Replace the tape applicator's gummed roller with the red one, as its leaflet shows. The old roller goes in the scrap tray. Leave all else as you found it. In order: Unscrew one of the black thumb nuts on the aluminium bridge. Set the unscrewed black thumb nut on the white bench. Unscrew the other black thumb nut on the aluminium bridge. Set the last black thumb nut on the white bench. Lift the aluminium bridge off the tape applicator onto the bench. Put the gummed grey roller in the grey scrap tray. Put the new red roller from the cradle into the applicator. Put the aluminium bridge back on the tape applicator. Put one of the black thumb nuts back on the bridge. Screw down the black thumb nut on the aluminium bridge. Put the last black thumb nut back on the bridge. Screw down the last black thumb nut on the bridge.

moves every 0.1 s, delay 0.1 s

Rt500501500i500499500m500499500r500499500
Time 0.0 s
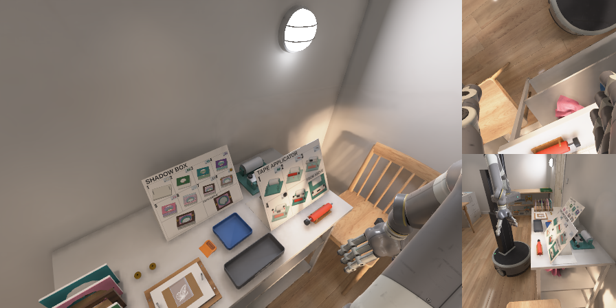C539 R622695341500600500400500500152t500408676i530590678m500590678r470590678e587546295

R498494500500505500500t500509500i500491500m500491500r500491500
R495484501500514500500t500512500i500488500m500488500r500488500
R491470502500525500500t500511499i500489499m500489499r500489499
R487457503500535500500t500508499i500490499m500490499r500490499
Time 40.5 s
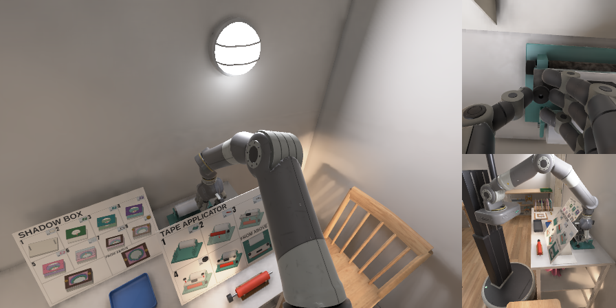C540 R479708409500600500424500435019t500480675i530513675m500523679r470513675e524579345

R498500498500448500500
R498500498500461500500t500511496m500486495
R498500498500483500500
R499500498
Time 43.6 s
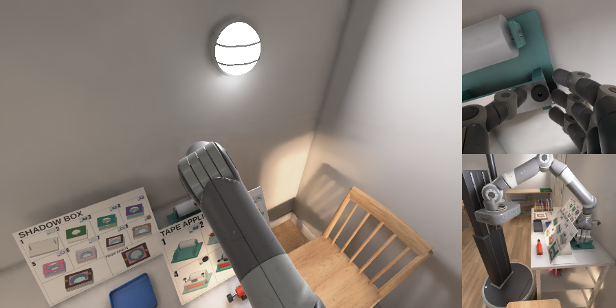C539 R478708408499600500600501502032t500471675i530526678m500527678r470526678e488578330

R500502501500557500500
R501502500500555500500
R501501500500535499500
R500501500500512499500
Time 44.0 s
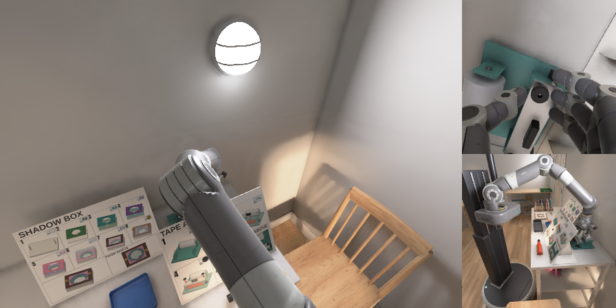C539 R478708408500600500566500424032t500471675i530526678m500527678r470526678e479584326

hold
hold
Rt500502500i500497500m500496500r500497500
Rt500510500i500490500m500490500r500490500
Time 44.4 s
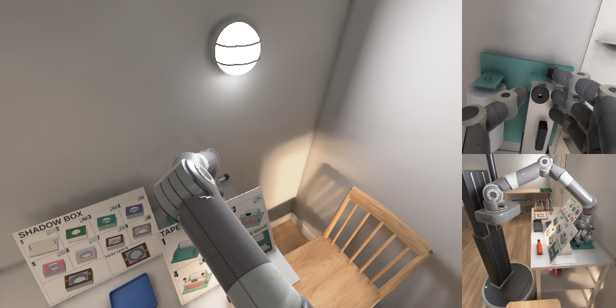C539 R478709408500600500557500418032t500471675i530526678m500527678r470526678e477585326

Rt500503500i500499500m500498500r500499500
Rt500507498i500497499m500497499r500497499
R500500500t500509496i500497498m500495497r500497498
Rt500511495i500495498m500494497r500495498
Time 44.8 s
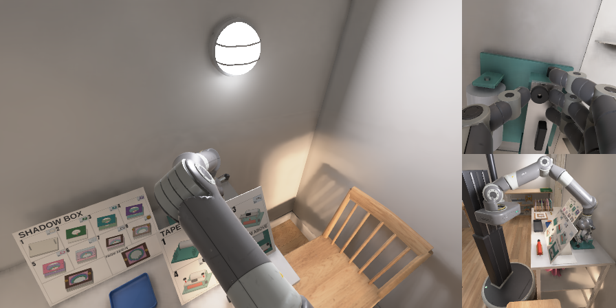C539 R478709408500600500557500418024t500476675i530522678m500523678r470522678e477585326

R501500500501497500500t500511497i500494499m500492498r500494499
R501499499500478500500t500510497
R501499499500455500500m500491498
R501499499500444501500t500510497i500498500m500490498r500498500
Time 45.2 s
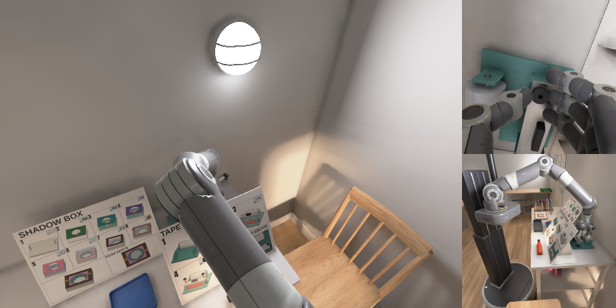C539 R478709408501600500568500427020t500479674i530516676m500523678r470516676e479584326

R501499499500442500500t500510497i500498500m500489497r500498500
R501500500500442500500
R501499500500441500500t500511497i500498500m500488497r500498500
R501499500500441501500t500511496
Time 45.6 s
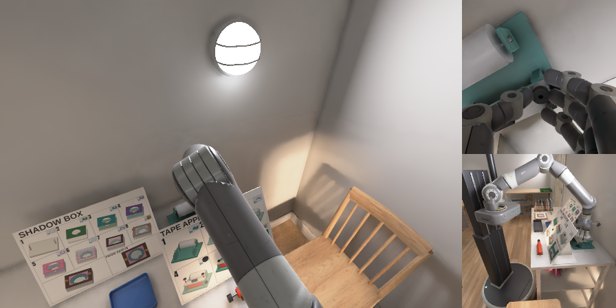C539 R478709408500600500600500505020t500480675i530514676m500523678r470514676e487579330

R501500500500442501500
R501500501500442500500t500511496i500498499m500486496r500498499
R501500501500442500500
R500500501500442500500
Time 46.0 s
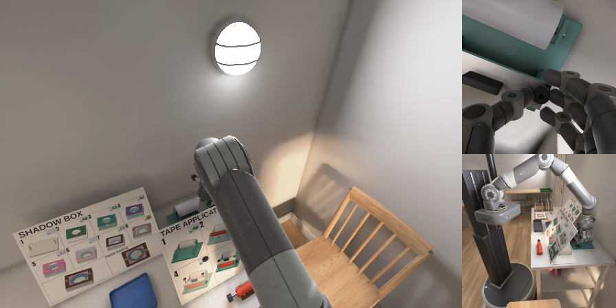C539 R478709408500600500548500588019t500480675i530512676m500523679r470512676e499576335

R500499502500442500500
R500500502499443501500
R500500502499443501500
R499500502500443500500
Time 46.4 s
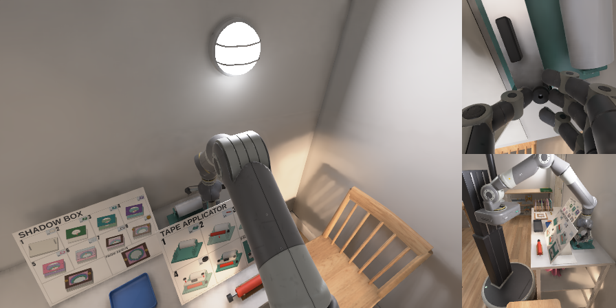C539 R479709408500600500473500596019t500480675i530511675m500523679r470512675e506575338

R499500501500444500500
R498500501500445500500
R498500501500445500500
R498500501500445500500
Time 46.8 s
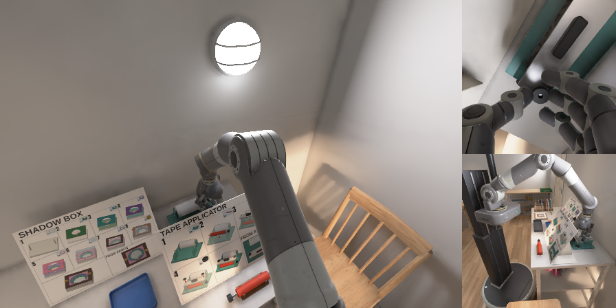C539 R479708408500600500409500542019t500480675i530511675m500522679r470512675e514576341

R498500500499445500500
R498500500499445500500
R498500500500446500500
R498500499500447500500
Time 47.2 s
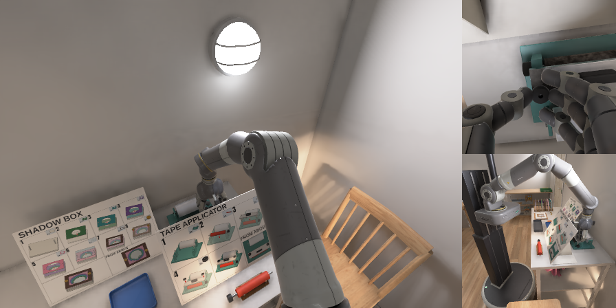C539 R479708409500600500409500459019t500480675i530511675m500523679r470511675e521578344

R499500499499448500500
R499499499499455500500
R499495499500475501500
R500489499
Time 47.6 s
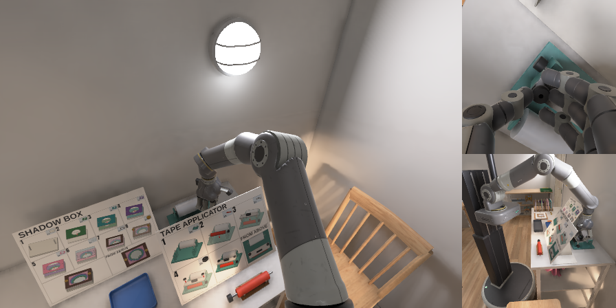C540 R479708409501600500467500406019t500480675i530511675m500523679r470511675e527580345

R500484499
R500484500
R500488500
R500492500
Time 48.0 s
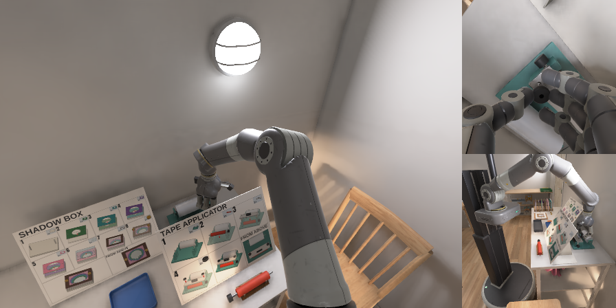C539 R478702409500600500469500405019t500481675i530511675m500523679r470511675e528576344

hold
hold
Rm500484495
hold
R501500503500504500500
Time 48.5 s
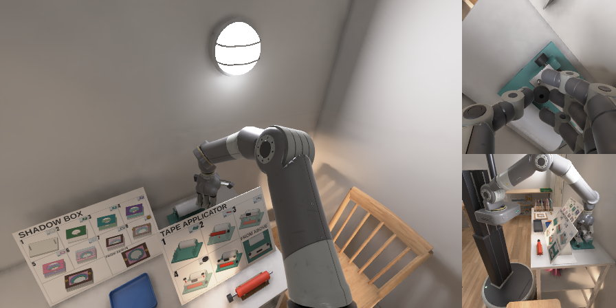C539 R478700408500600500469500405019t500481675i530511675m500523679r470511675e528575344

R503500511500519500500
R505500518500535500500
R506500524500545500500
R508500527500551500500
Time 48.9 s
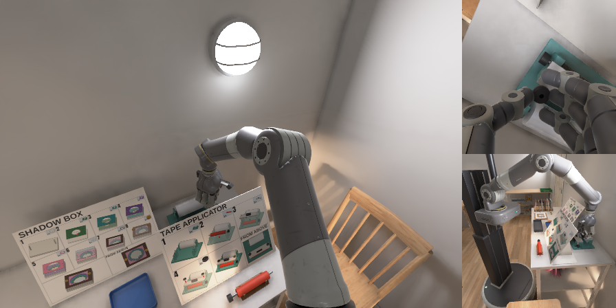C539 R480700413500600500443500418019t500481675i530511675m500523679r470511675e526577344

R508500528500553500500
R508501527500553500500
R506505525500552500500
R506510523500552499500
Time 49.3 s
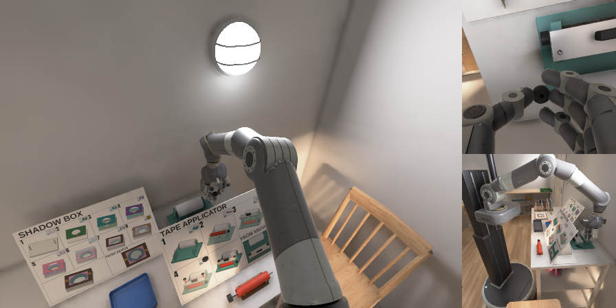C539 R484701426500600499400500494019t500481675i530511675m500523679r470511675e520587348

R506516520500553499500
R505521516501553500500
R504527513501552500500
R503532511501549500500
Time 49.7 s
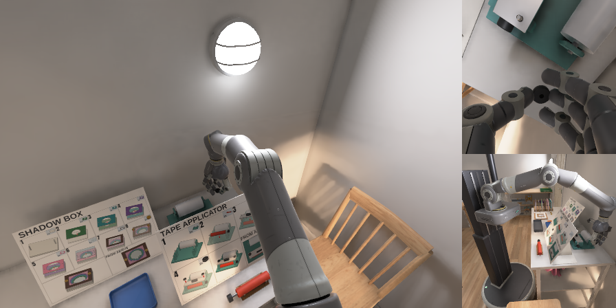C540 R486707434500600499421501561019t500481675i530511675m500523679r470511675e516597350

R502534508501538500500
R502531505501526500500
R501523502501513500500
R500516501
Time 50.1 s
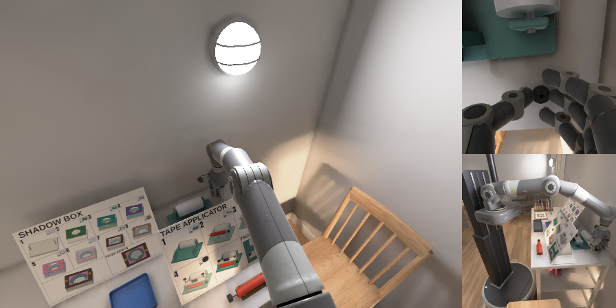C540 R487721437500600499469501595019t500481675i530511675m500523679r470511675e512611352

R500510500
R500506500
hold
hold
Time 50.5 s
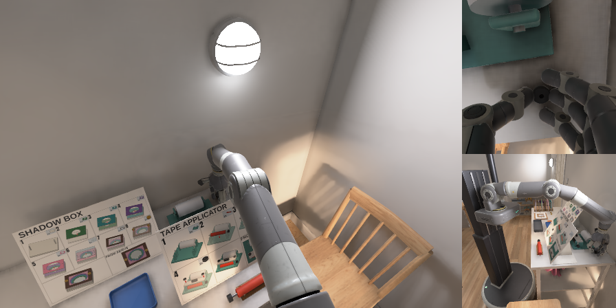C539 R487726438500600500472500596019t500481675i530511675m500523679r470511675e512615352

Rt500506498m500489497
Rt500502499m500497499
R501500500t500499500i500501500m500501500r500501500
R501498500t500498500i500503500m500503500r500503500
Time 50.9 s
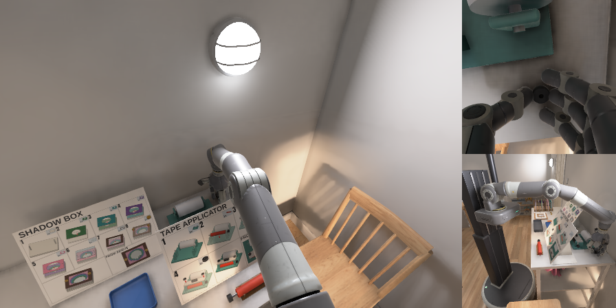C539 R487726438500600500472500596021t500480675i530511675m500524679r470512675e512615352

R500490499t500497500i500504500m500504500r500504500
R499479499500503500500t500494500i500508501m500505500r500508501
R496465496500516500500t500491500i500512502m500505499r500512502e499469495
R493456491500530500500i500512502m500502499r500512502
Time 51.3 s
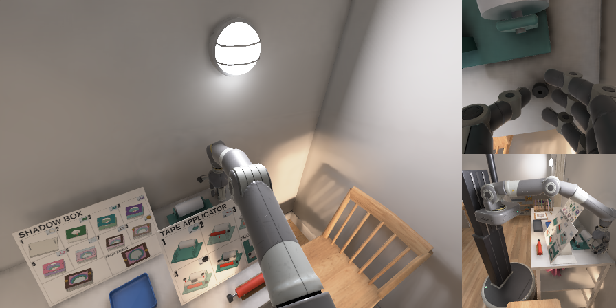C540 R486717437499600500483500598031t500475675i530519676m500529679r470519676e512606351

R488456486500539500500m500500499e484457486
R484462481499544500500i500505501r500505501e477462481
R477476475499546500500t500499501m500499500e467470477
R473488470499546499500e462478474
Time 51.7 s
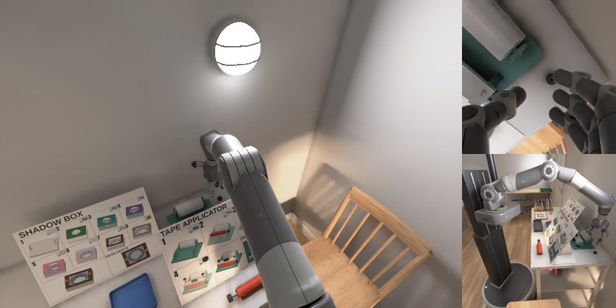C539 R480702431499600501538499593036t500470675i530527677m500530678r470527677e506592346

R470495466499545499500e464482474
R470498465499545500500e468484474
R470500465500546500500
R468500464500546499500
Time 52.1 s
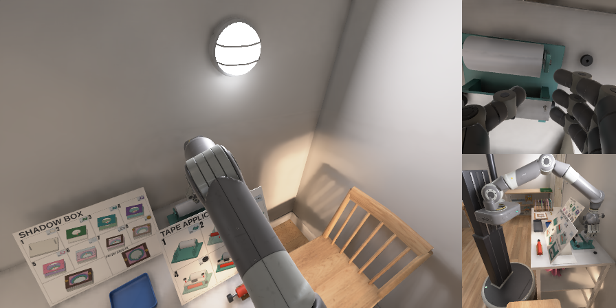C539 R467701416499600500589500546036t500469676i530528678m500529678r470528678e491583334

R467500464500545499500
R471500467500542500500
R475500471500537500500
R479500476499531500500
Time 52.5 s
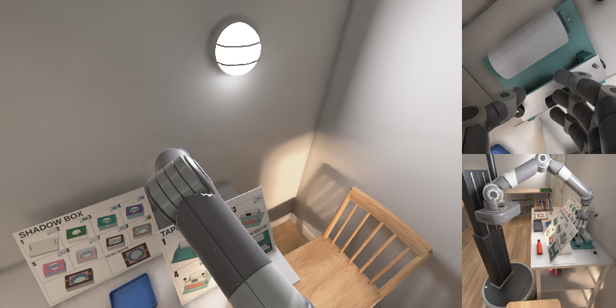C539 R453700401500600501598500480036t500469676i530528678m500529678r470528678e477579321

R482500480499526500500
R486500484500521500500
R489500487500516500500
R492500490500512500500
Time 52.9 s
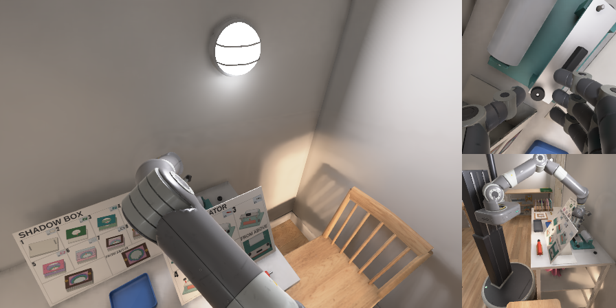C539 R446700392500600501584501445036t500469676i530528678m500529678r470528678e469578312

R494500493500509500500
R496500495500506500500
R498500497500503500500
hold
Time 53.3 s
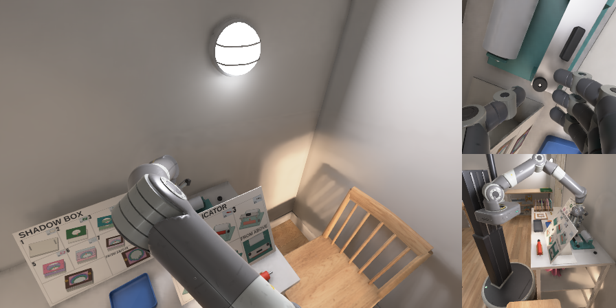C539 R443701389500600501576501435036t500469676i530528678m500529678r470528678e466579309

hold
R500501500
R500507500499500500500
R500514500
R501516501
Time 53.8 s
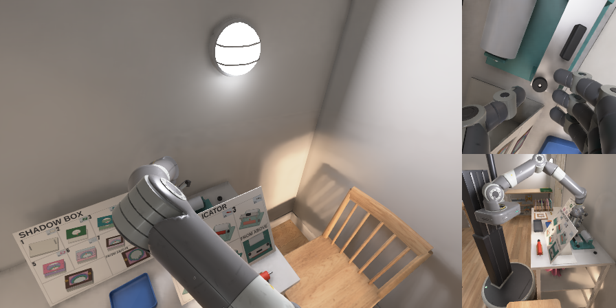C539 R443704389500600500576500435036t500469676i530528678m500529678r470528678e466581310

R501515500
R500510499
R500506499
R500503500
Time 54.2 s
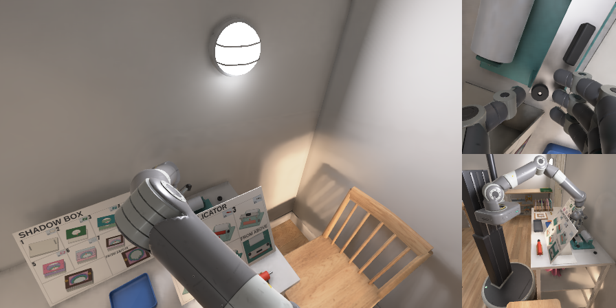C539 R443708389500600500576500435036t500469676i530528678m500529678r470528678e465583311

hold
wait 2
Rt500509500i500492501m500491500r500492501
Rt500502499i500500501m500499499r500500501
Rt500507498i500497499m500496499r500497499
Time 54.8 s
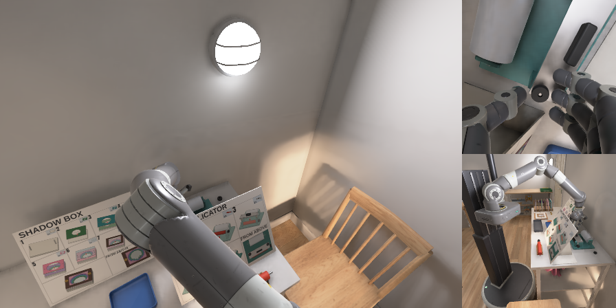C539 R443709389500600500576500435027t500474676i530524679m500524678r470524679e465584311

Rt500506500i500494500m500494500r500494500
Rt500504501i500494500m500496501r500494500
Rt500503501m500500501
Ri500499499m500498499r500499499
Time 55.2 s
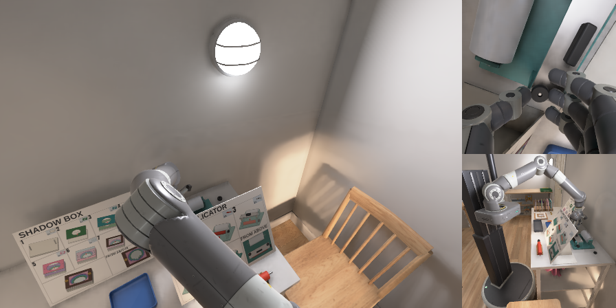C539 R443709389500600500576500435022t500477676i530520678m500523679r470520678e465584311

Rt500506497i500497498m500495498r500497498
Rt500511495i500495498m500491497r500495498
Rt500513494i500494498m500490497r500494498
R501500499500487500500t500512495
R501500499500463500500i500497499m500489497r500497499
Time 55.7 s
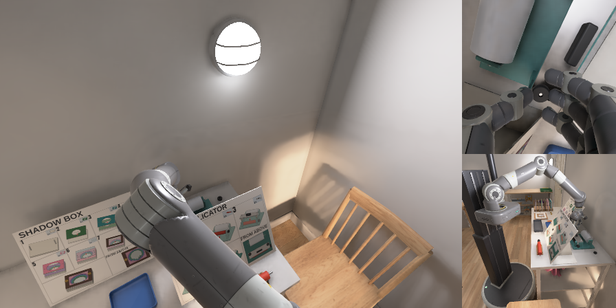C539 R443709389500600500581500441019t500480675i530514676m500523678r470514676e466583311

R501500499500447500500t500511496
R501499499500442500500
R501500499500442500500
R501500500500442500500i500499500
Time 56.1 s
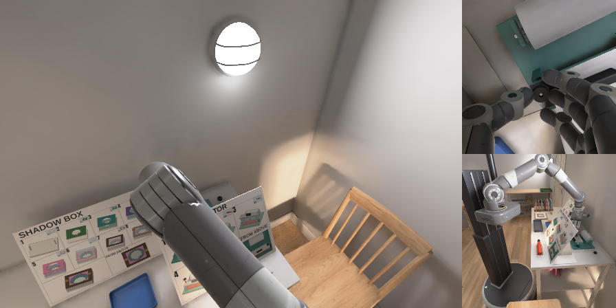C539 R443709389500600500599500511019t500481674i530513676m500523678r470513676e471580315

R501499500499442501500m500488496r500499500
R501499500499443501500
R501500501500443501500
R500500501500442501500
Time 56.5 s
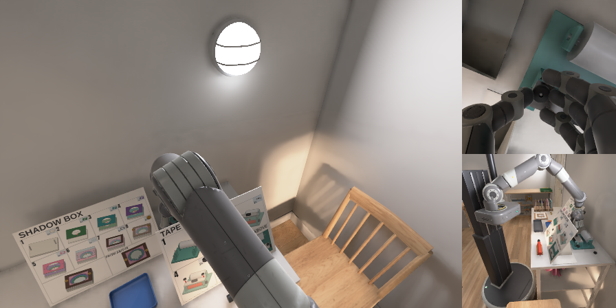C539 R443709389500600500554500584019t500481674i530512676m500523678r470512676e479577322

R500499501500442500500
R500500501500442500500
R499500501499443501500
R499499501499444501500
